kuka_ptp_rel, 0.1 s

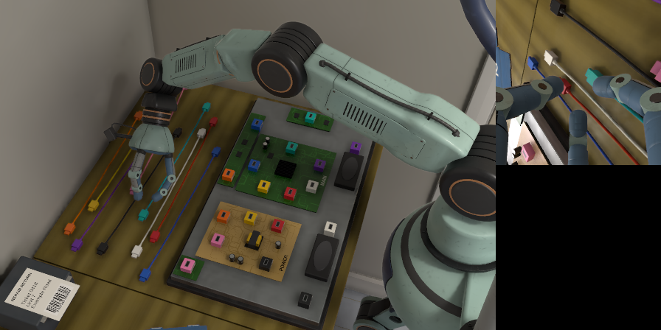R joints 13 68 55 46 78 63, 614 36 875, -9 73 -68, -15 -68 -71, 31, tips 0 -24 147, 20 12 147, -21 12 147. Torso joints 306. Base. Camera 149 717 1907, 21 -61 -76, -94 -33 0

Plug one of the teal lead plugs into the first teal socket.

PTP_REL {A1 0.01, A2 0.42, A3 -0.33, A4 0.02, A5 -0.07, A6 -0.09}
GRIP(30.8)
